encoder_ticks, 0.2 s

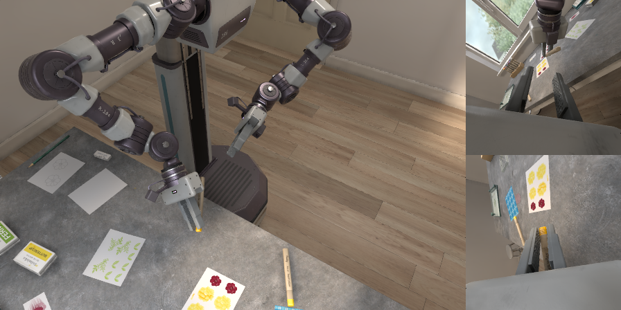R joints 49 98 -112 127 28 -46 -32, 361 -530 78, 68 -34 -65, -73 -24 -64, 14. L joints 75 -9 -137 102 43 -26 -173, 322 -312 146, 11 -98 -15, -49 8 -87, 36. Torso joints 689. Camera 699 -883 871, -37 57 -73, 84 55 -1
2604,3165,774,3494,2370,1526,1681,14,2903,1945,488,3207,2540,1753,79,36,689

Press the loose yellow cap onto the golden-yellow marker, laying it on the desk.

2619,3158,815,3473,2244,1458,1678,1,2951,1932,404,3258,2642,1728,72,36,687
